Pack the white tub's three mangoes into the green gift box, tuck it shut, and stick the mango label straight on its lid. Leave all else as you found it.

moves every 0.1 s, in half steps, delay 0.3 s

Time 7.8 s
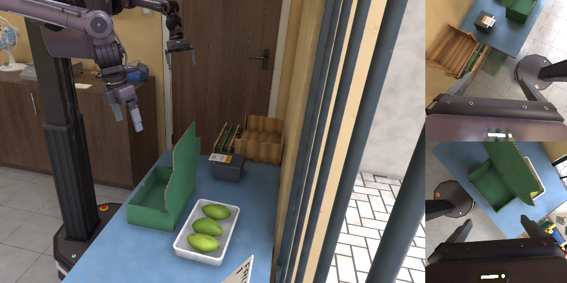C528 R442603470517598506566493425110e360512453 L468602642521586454403514481110e390531712

R496500500
L498500501
hold
R498498501
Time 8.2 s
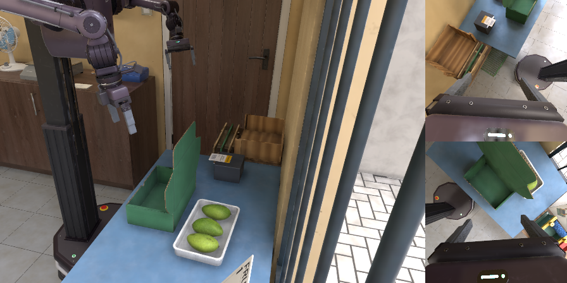C528 R440603467518598505561493421110e358512454 L468602642521586455403514481110e390531712

B501497503
B502489511
B505478523
B507467533
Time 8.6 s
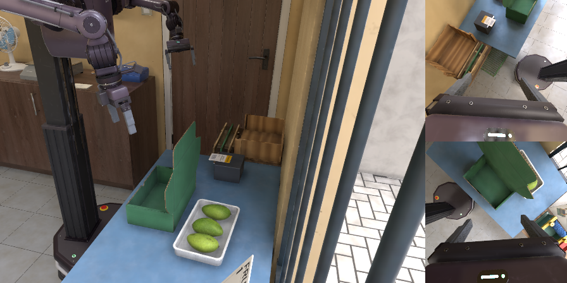C528 R440603467517598505561493421110e357511454 L468602642521586455403514481110e390531712

B509458542
B511451549
B513446553
B514444556
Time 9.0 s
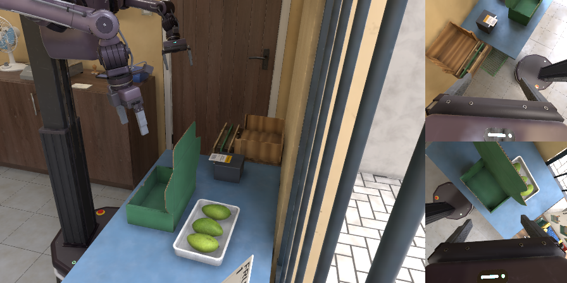C528 R448602464517598505566492425110e367512445 L465602641524586456404514475110e383531704

B514445556
B513448554
B512452549
B510458543
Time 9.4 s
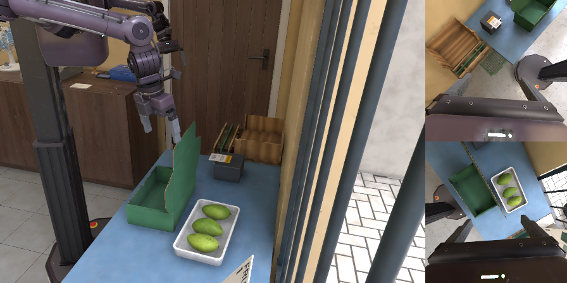C528 R473603453516598509578493438110e393512423 L458602630532587461410514458110e367531681

B508466535
B505476525
B502487513
hold
